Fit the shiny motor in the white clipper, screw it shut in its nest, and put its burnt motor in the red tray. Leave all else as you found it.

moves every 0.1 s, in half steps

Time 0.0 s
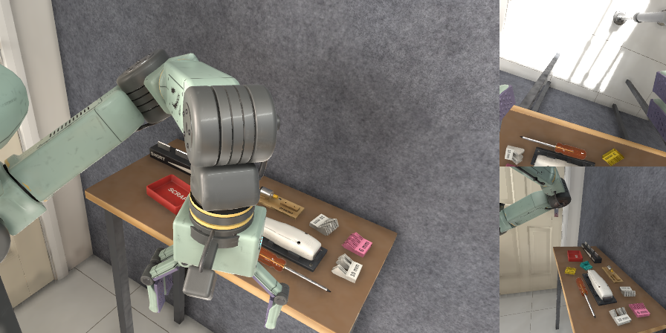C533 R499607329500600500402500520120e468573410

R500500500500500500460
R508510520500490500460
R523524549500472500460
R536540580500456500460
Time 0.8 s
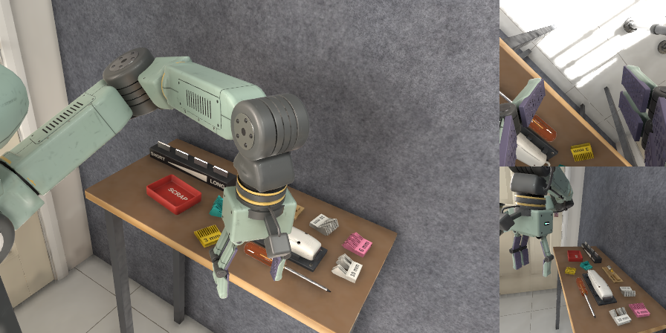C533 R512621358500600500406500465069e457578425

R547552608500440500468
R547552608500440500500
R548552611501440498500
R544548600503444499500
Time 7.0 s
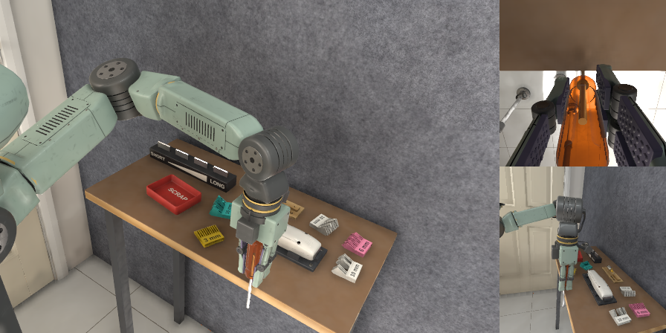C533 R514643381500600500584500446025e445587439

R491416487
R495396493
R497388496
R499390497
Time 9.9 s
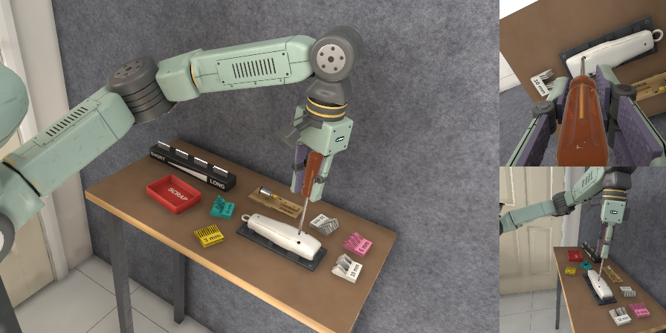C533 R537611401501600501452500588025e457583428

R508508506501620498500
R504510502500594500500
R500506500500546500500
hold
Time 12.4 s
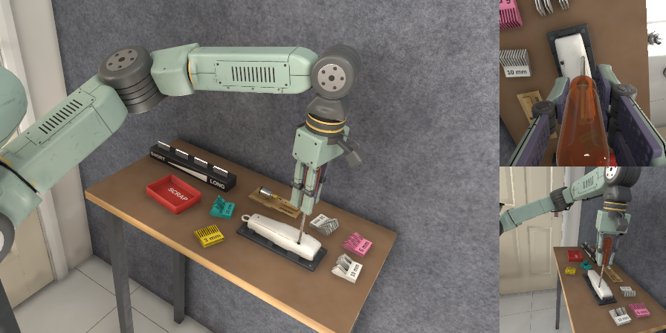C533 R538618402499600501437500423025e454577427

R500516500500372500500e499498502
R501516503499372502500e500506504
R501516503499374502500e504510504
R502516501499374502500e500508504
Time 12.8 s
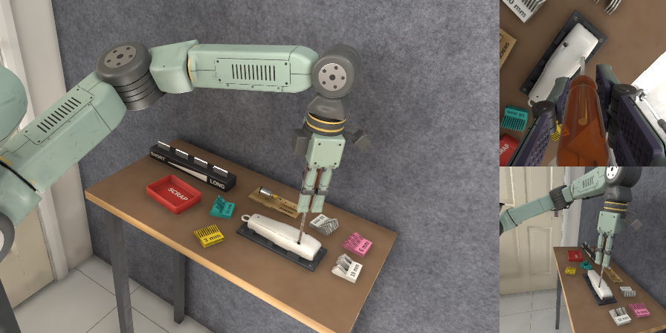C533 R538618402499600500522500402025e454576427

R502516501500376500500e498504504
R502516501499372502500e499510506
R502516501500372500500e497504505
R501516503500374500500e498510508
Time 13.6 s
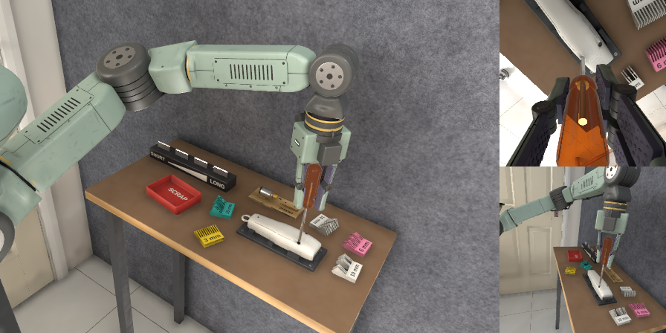C533 R538618402501600499591500541025e453577428

R502516501500382500500e490484497
R501516503500422500500
R501516503499468502500
hold
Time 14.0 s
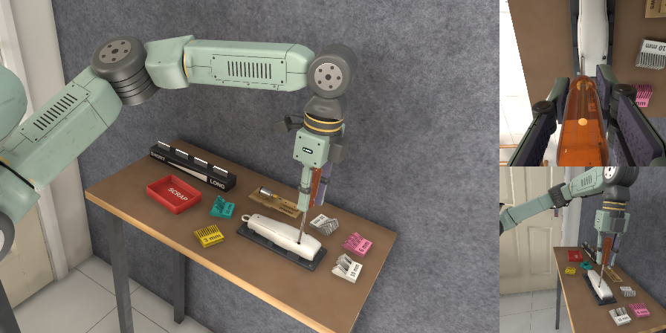C533 R538618402501600499556500583025e452574427

hold
R502508501500546500500
R502500501500592500500
R502500501500616500500
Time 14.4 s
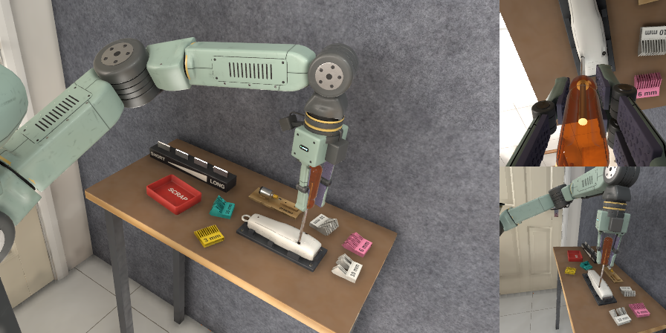C533 R538618402501600499578500562025e453576427

R500500500500620500500
R500500500500620500500
R500500500500618500500
R500500500500618500500
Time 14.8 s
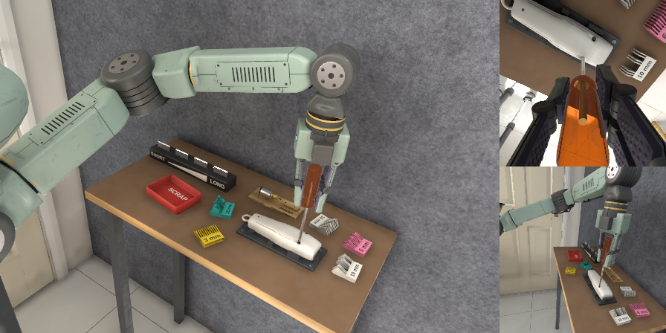C533 R538618402500600498598500483025e455580429

R500500500501620498500
R500500500500618500500
R500500500500618500500
R500500500500618500500e511522501
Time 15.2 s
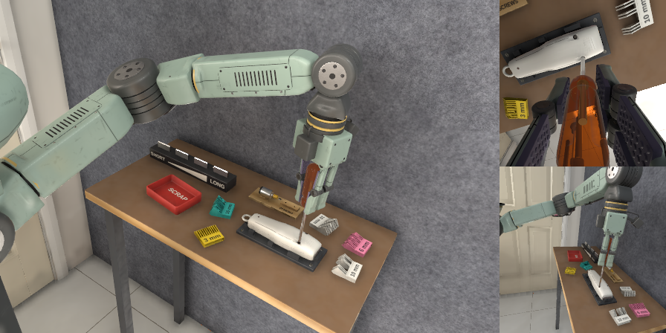C533 R538618402499600499551500414025e457584429

R500500500500616500500
R500500500500618500500e503502499
R501500498500620500500
R498500499501622498500
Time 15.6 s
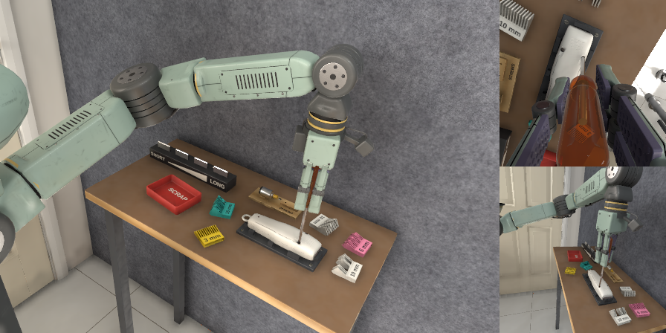C533 R538618402499600500471500404025e458586429

R500502500500620500500
R500500500500616500500e494488499
R501500498500620500500
R500500500500618500500
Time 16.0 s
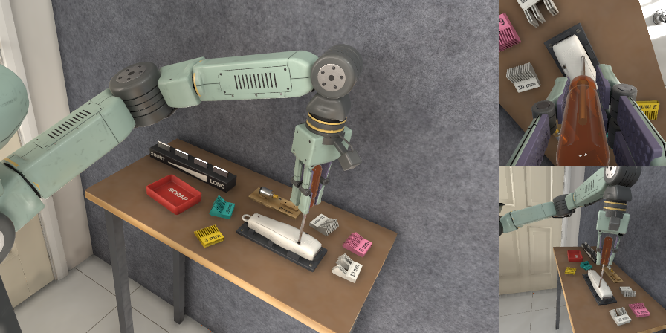C533 R538618402500600501409500459025e457586429

R499500502500618500500
R500500500500618500500e496490500
R500500500500620500500
R500500500500618500500
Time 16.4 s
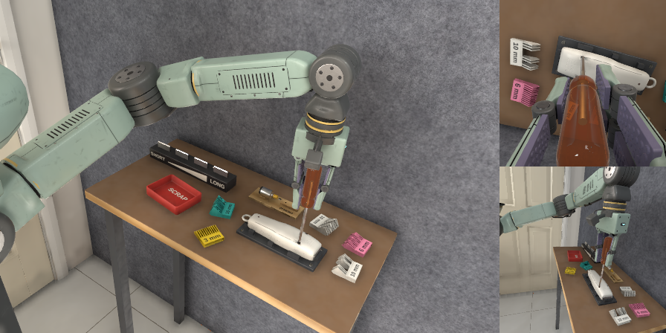C533 R538618402501600501409500540025e457586430

R500502500500612500500
R500506500500564500500
R500514500500506500500
R500514500500444500500
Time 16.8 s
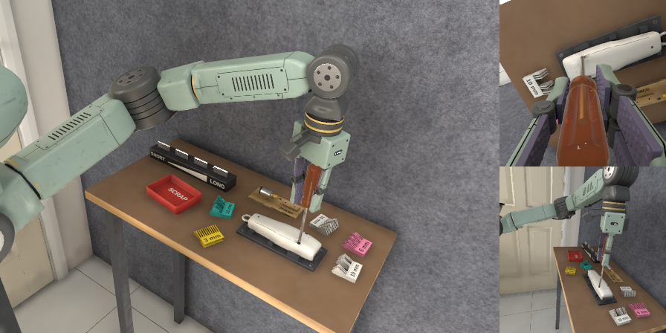C533 R538618402502600501437500577025e457588430

R502514501499400502500
R502514501499376502500
R502514501499374502500
R499514502499370502500
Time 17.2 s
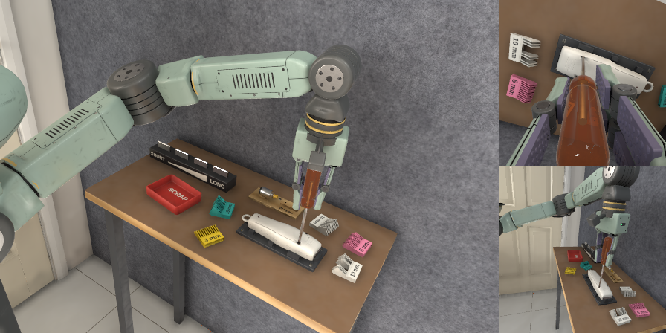C533 R538618402500600502401500513025e457584429

R499514502497368501500
R499514502498368499500
R502514501499370502500e496494498
R502514501499372502500e499496497
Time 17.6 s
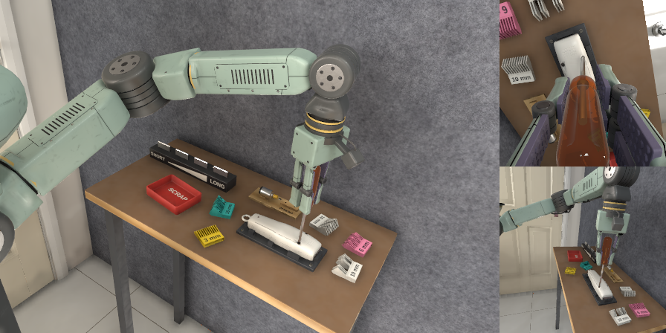C533 R538618402500600501429501430025e455581428

R502514501499372502500
R500514500500372500500
R502514501500370500500
R502514501499368502500e494490499
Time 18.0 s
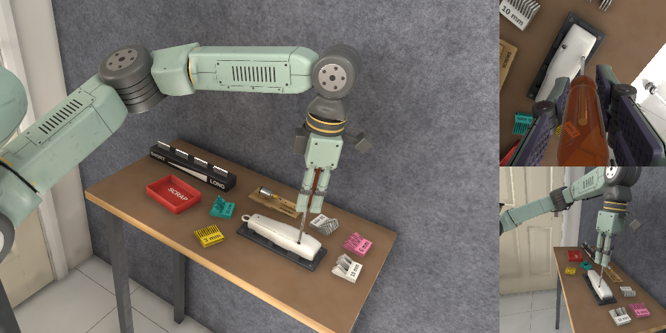C533 R538618402499600501509501400025e454577427

R501514503497370501500e497502505
R501514503500368500500e491498505
R500514500500370500500e496506507
R502514501500372500500e497504505
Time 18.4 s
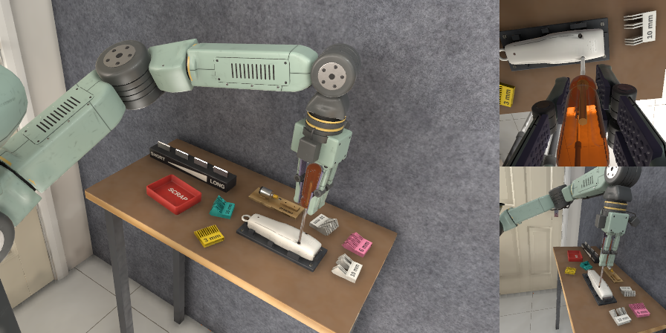C533 R538618402500600499584500445025e454576427

R502514501499370502500e496504504
R501514503499370502500e496512507
R502514501500370500500e496510507
R502514501500372500500
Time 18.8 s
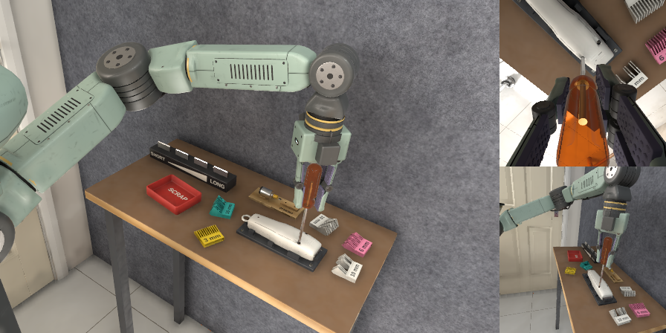C533 R538618402501600499595500531025e453577428

R501514503500380500500
R501514503499418502500
hold
hold
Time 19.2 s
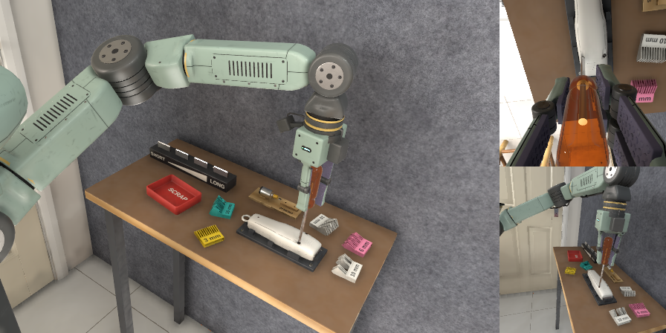C533 R538618402501600499564500577025e452574426

R500514500500496500500
hold
hold
R501506503499544502500
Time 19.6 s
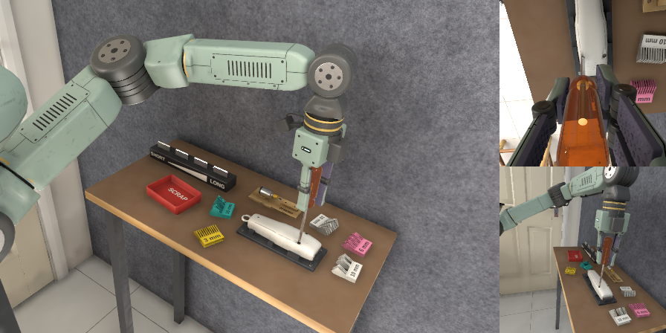C533 R538618402501600499563500578025e452573427

R501500503499592502500
R501500503500616500500
R500500500500618500500
R500500500500620500500
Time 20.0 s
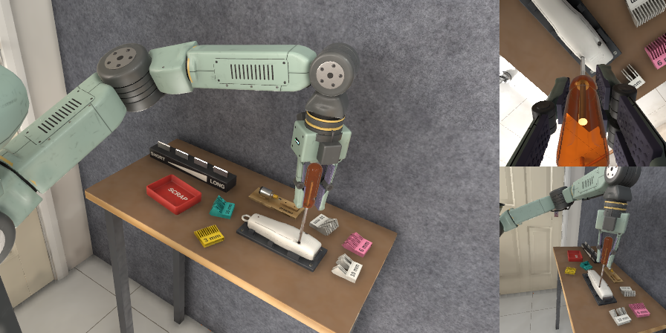C533 R538618402500600499599500516025e454578428

R501500498500620500500
R500500500500618500500
R500500500500618500500
R500500500500618500500
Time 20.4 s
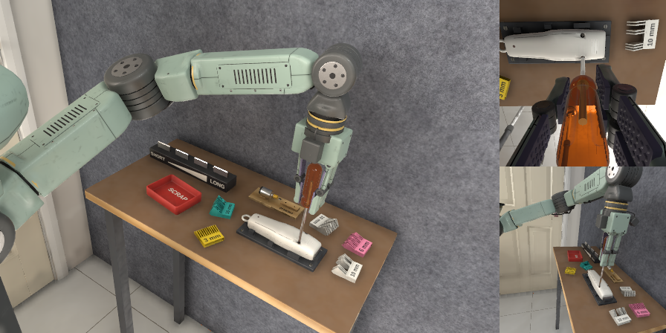C533 R538618402499600499577500436025e456582428

R500500500501618498500e511524505
R500500500500618500500
R500500500500620500500
R500500500500620500500e501498498
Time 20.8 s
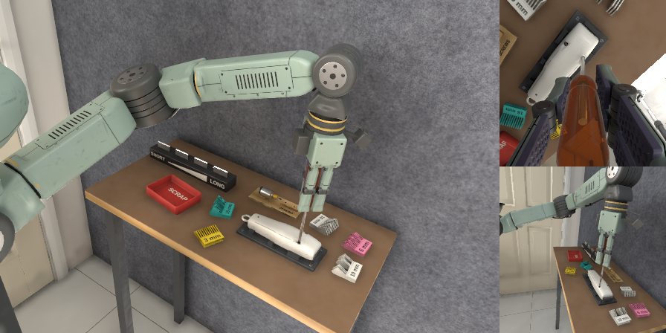C533 R538618402499600500503500400025e458586429

R500500500500618500500
R500500500500616500500
R501500498500616500500
R501500498500618500500e496492500
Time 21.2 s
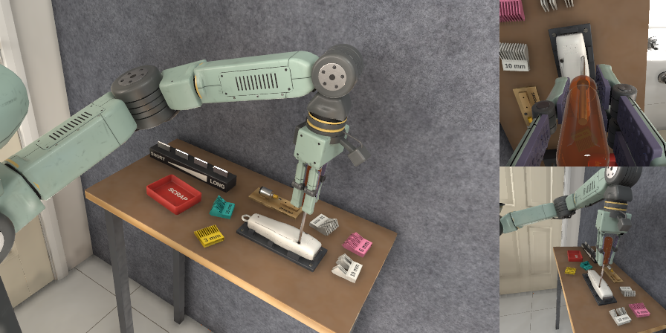C533 R538618402499600501427500431025e458587429

R498500499500618500500
R500500500500620500500
R500500500500618500500
R500500500500618500500e495494502
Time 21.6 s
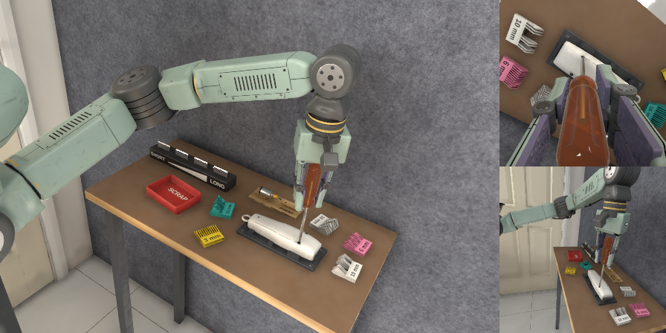C533 R538618402500600501400500509025e458587430

R500500500500618500500e491486500
R499500502500618500500
R499502502500610500500
R500506500500564500500
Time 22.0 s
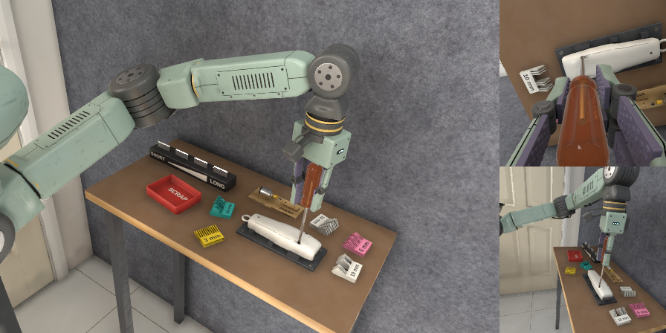C533 R538618402501600501438500579025e457587430

R500514500500508500500
R500514500500444500500
R502514501499398502500
R502514501499378502500
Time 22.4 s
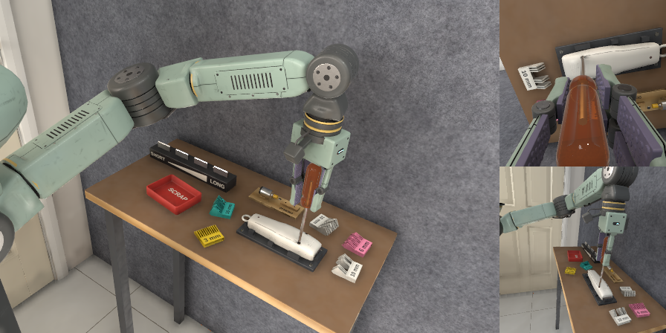C533 R538618402501600501420500561025e457586430

R502514501499372502500
R499514502499372502500
R501514503497370501500
R500514500500372500500e496492500
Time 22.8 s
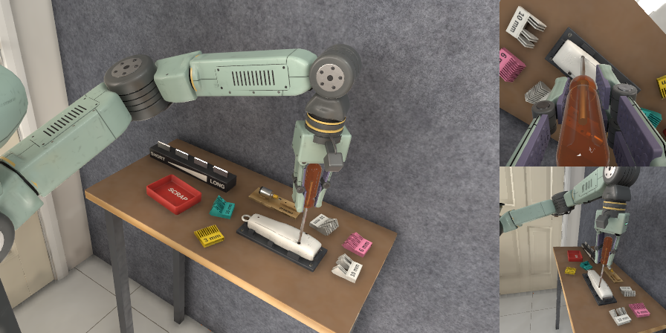C533 R538618402500600501403501477025e456582429

R502514501499370502500e498496499
R502514501499370502500e496492498
R501514503499372502500
R500514500500372500500
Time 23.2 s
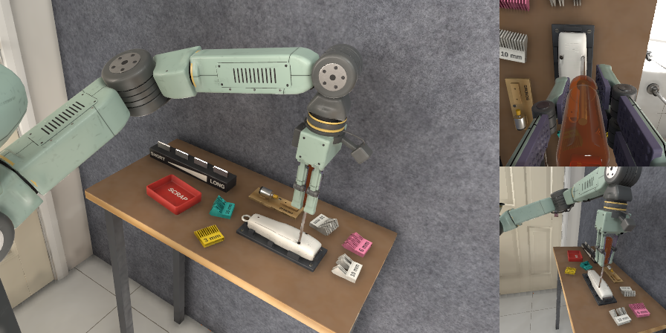C533 R538618402499600501458500409025e455579428

R500514500500370500500
R502514501500370500500e494492499
R502514501499372502500e499504502
R501514503499370502500e496502503
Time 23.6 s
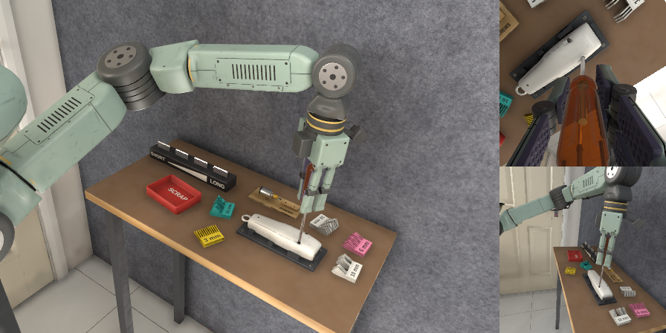C533 R538618402499600500545500410025e454576427

R501514503500372500500e496508507
R499514502500368500500e495504506
R502514501500370500500e496500504
R502514501499370502500e499508506
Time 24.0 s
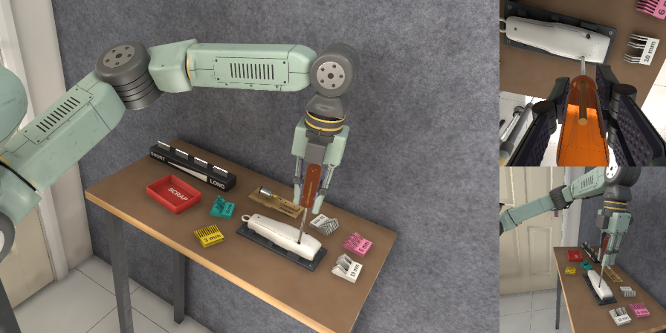C533 R538618402500600499597500478025e453576427

R502514501499368502500e499510506
R502514501500370500500
R500514500500380500500
R501514503500422500500
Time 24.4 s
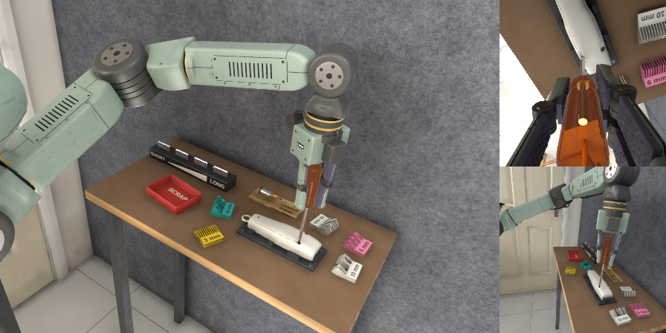C533 R538618402501600499579499562025e452574427

R501514503499468502500
R501514503499490502500
hold
hold
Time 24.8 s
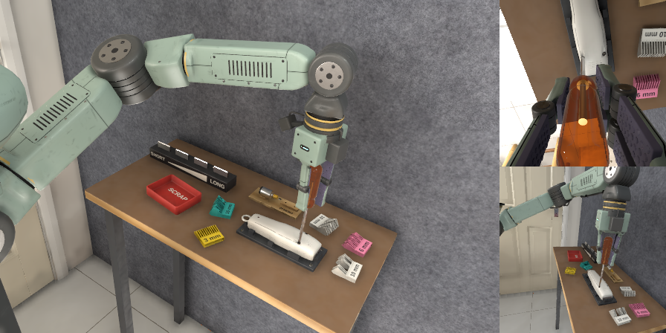C533 R538618402501600499570500572025e452573427

R501506503499544502500
R501500503499592502500
R500500500500616500500
R500500500501618498500
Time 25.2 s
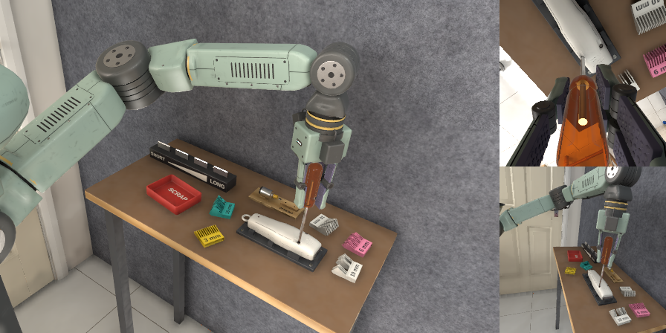C533 R538617402500600498596500529025e453576428

R500500500501620498500
R500500500500620500500
R500500500502618501500
R501500498502620501500
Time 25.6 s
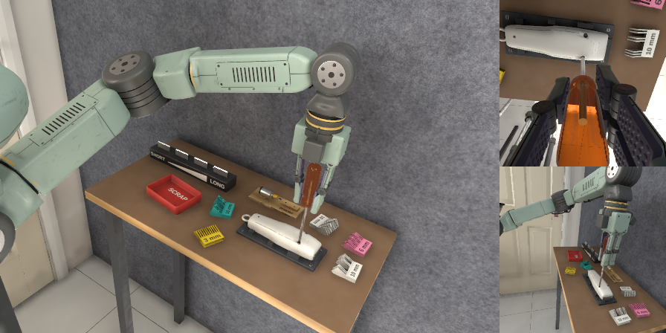C533 R538617402499600499585500447025e455581429

R501500498500620500500
R500500500500620500500
R499500502500616500500e509524504
R500500500500618500500
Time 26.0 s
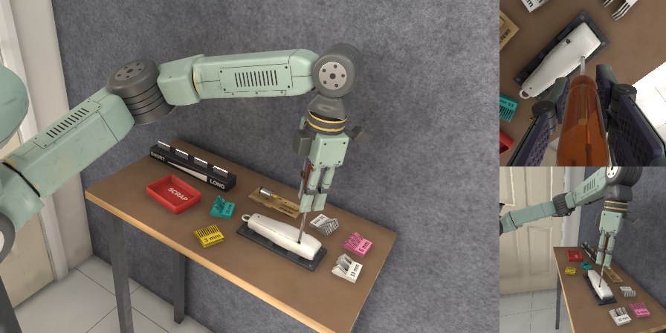C533 R538617402499600500517500401025e457585429

R500502500500622500500e504510502
R501500498500620500500e496492498
R500500500500618500500
R500500500500618500500
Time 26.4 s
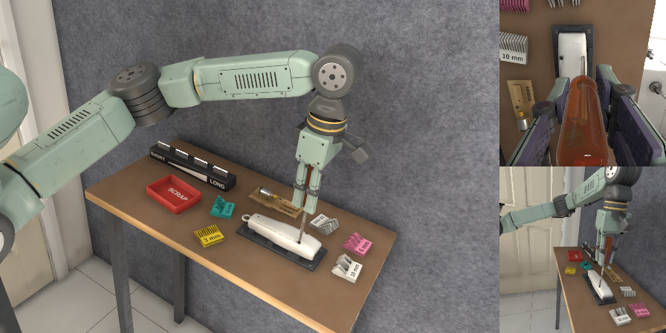C533 R538617402499600501437500422025e458585429

R500500500500620500500e498506504
R500500500500618500500e496492500
R500500500500618500500
R500500500500620500500
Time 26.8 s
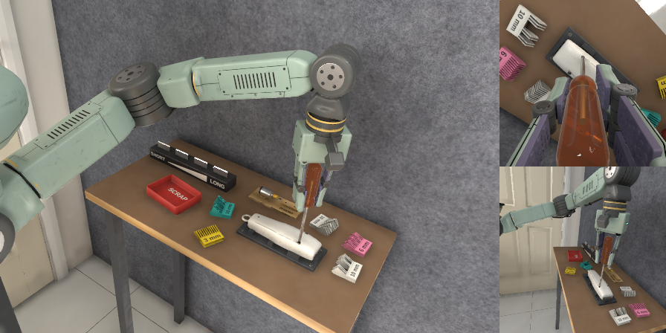C533 R538617402500600501400500497025e457586429

R500500500500616500500e498504504
R500500500500618500500e497494501
R500500500500620500500
R500500500500608500500
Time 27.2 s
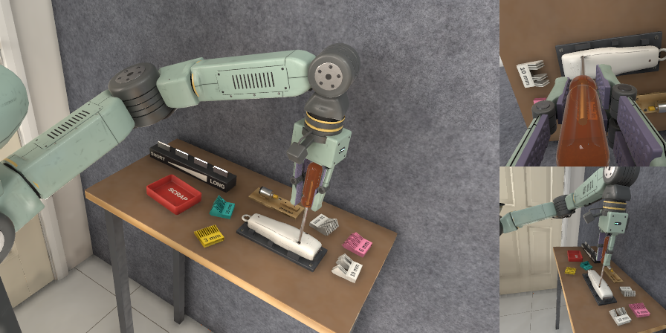C533 R538617402501600501431500573025e457586430

R500508500500564500500
R500514500500506500500
R500514500499444502500
R500514500499400502500
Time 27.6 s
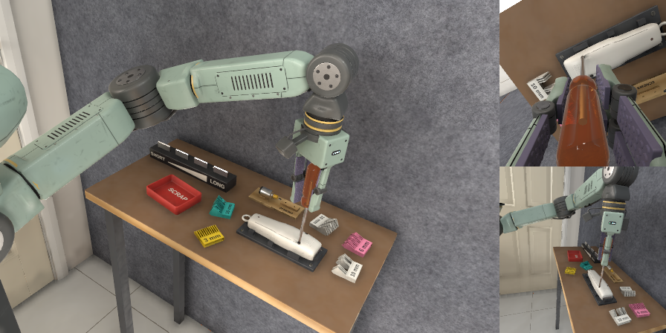C533 R538618402502600501441500581025e457587430

R500514500499378502500
R500514500499372502500
R501514503499368502500
R501514503499370502500
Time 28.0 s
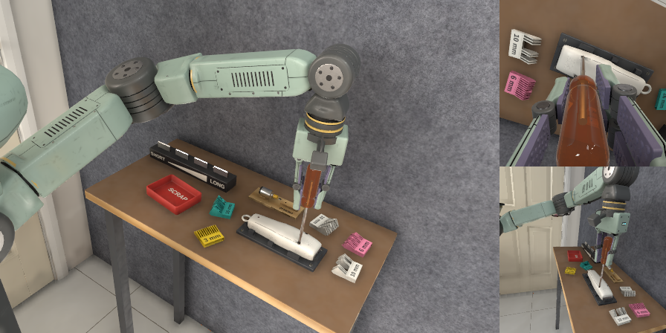C533 R538617402501600502400501508025e456583429

R501514503497368501500
R500514500497370501500e498494499
R500514500499372502500
R500514500499372502500
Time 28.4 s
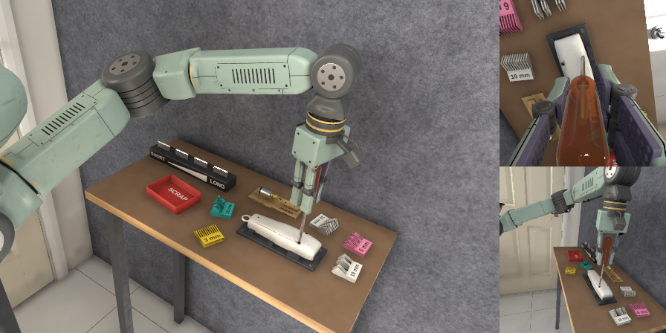C533 R538617402500600501431501427025e455580428

R500514500499368502500
R500514500499370502500
R502514501499372502500e496496500
R501514503497372501500e497504505
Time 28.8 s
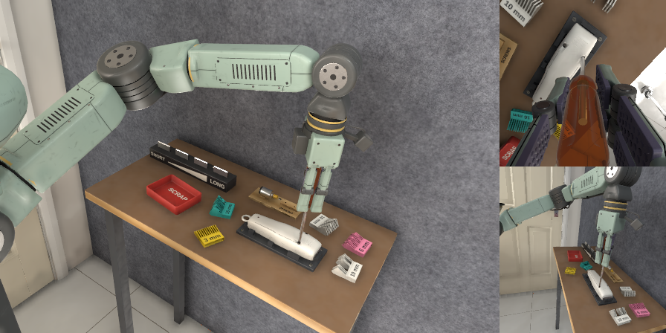C533 R538617402499600500515501401025e454576427

R501514503497372501500e496500504
R500514500500372500500e497506505
R500514500500370500500e497506505
R502514501499368502500e498504504
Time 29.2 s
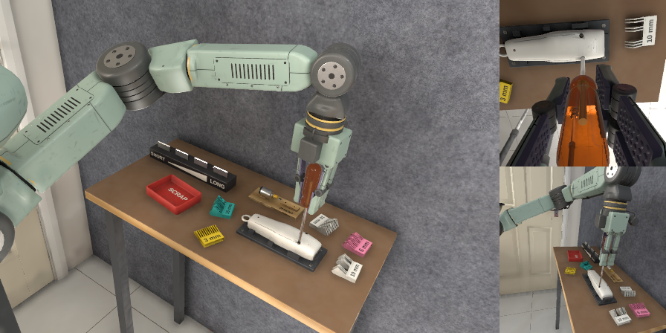C533 R538617402500600499587500450025e454576427

R502514501499372502500e501512507
R502514501499372502500e497506505
R500514500500370500500e492496503
R499514502500380500500e495504506
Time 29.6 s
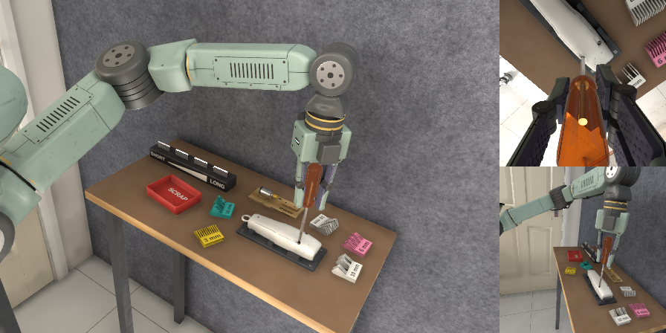C533 R538617402501600499593500536025e453576427

R502514501499420502500e502510505
R501514503499466502500e502510505
R501514503499490502500
hold
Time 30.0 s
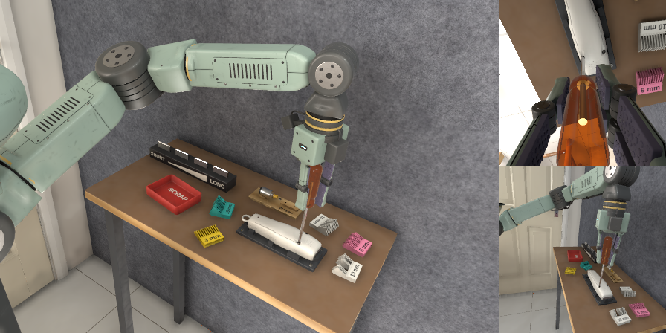C533 R538617402501600499576500565025e453576428

R501512503499504502500
R500506500500544500500
R500500500500588500500
R500500500500614500500
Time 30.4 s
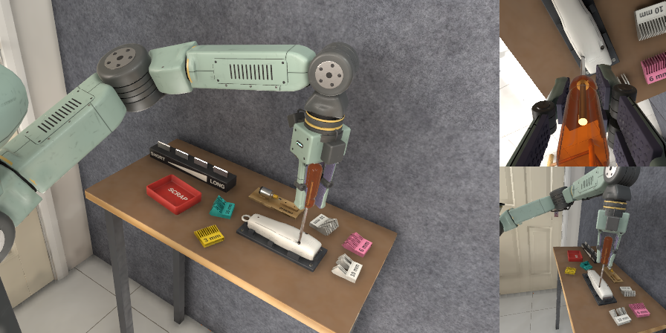C533 R538617402501600499592500540025e454578428

R500500500500620500500
R500500500500618500500
R500500500502618501500
R500500500500620500500
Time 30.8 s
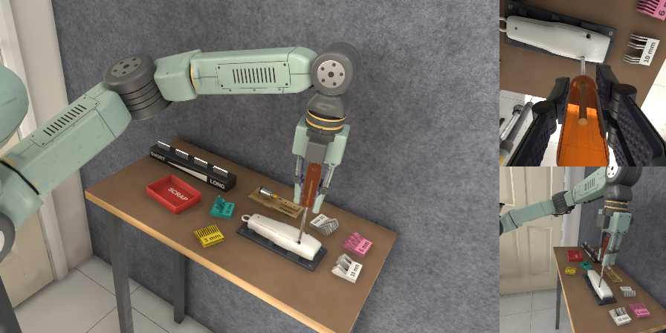C533 R538617402499600499591500458025e456582429

R500500500500620500500
R500500500500620500500
R500500500500618500500e511522501
R500500500500618500500e503506499
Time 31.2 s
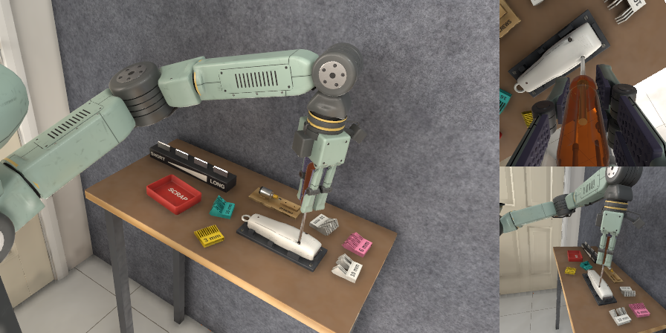C533 R538617402499600500528500404025e458586429

R500500500500618500500
R500500500500618500500
R500500500500620500500e501508503
R500500500500622500500e494488499
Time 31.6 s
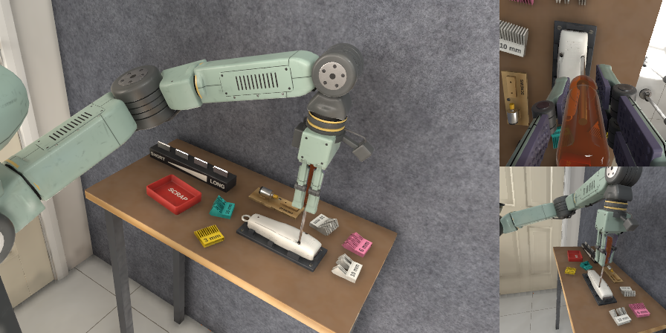C533 R538617402499600501447500415025e458587429

R500500500500620500500
R500500500500616500500
R500500500500618500500
R500500500500620500500e495492502
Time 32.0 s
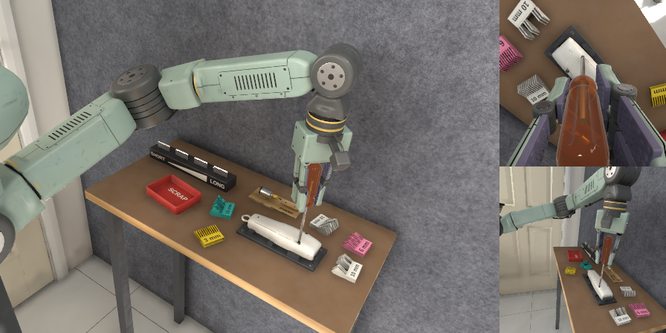C533 R538617402500600501401500484025e458587429

R501500498500618500500
R500500500500618500500
R500500500500618500500
R500500500500618500500e496492500
